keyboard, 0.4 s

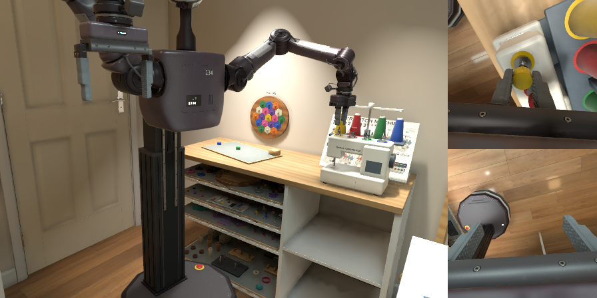R -199 50 592, 0 100 0, -71 0 -71, 110. L 525 215 1351, 1 100 0, 90 -1 44, 25. Base. Camera 1251, 1 25 97, 100 -3 0

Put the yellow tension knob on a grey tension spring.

L> d1 f6 x3
